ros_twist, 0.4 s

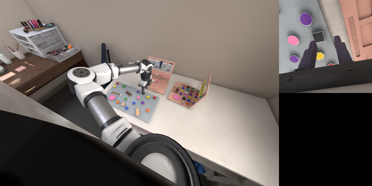R 702 204 53, 2 0 -100, 99 -15 2, 36. Base. Camera 238 32 622, 56 27 -78, 43 -90 0

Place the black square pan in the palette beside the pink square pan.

twist: {linear: {x: -0.028, y: 0.009, z: -0.011}, angular: {x: -0.01, y: 0.01, z: -0.03}}
gripper: {position: 0.036}
cmd_vel: {linear: {x: 0.000, y: 0.000}, angular: {z: 0.000}}
